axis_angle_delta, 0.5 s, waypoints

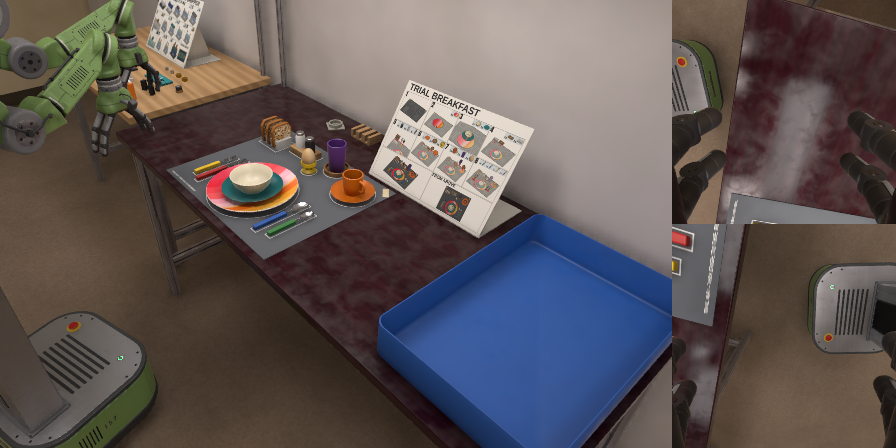R 371 -140 165, 0 1 -100, -100 0 0, 126, tips 18 -79 144, 18 79 144, -18 79 144, -18 -79 144. L 618 93 167, 0 0 -100, 100 -9 0, 92, tips 18 54 146, 18 -54 147, -18 -54 147, -18 54 147. Base. Camera -375 -1326 823, 67 44 -60, 54 -84 0

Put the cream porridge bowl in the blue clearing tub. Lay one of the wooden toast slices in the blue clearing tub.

right position: 0.0 0.0 -1.6; rotation: -0.27 -0.24 -0.93 0.3; thumb: 0.0 0.0 0.0; index: 0.0 0.0 0.0; middle: 0.0 0.0 0.0; ring: 0.0 0.0 0.0
left position: 0.0 0.0 -1.6; rotation: -0.22 -0.98 0.00 0.2; gripper: 9.2; thumb: 0.0 0.0 0.0; index: 0.0 0.0 0.0; middle: 0.0 0.0 0.0; ring: 0.0 0.0 0.0
